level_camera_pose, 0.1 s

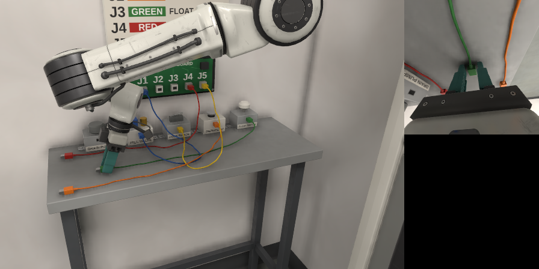R -276 505 865, -33 94 -11, 34 1 -94, 28. Base. Camera 1371, 1 42 91, 100 -2 0
R431626466467594489534501406028 B500500500

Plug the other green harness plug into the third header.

R431626466467594489534501406002
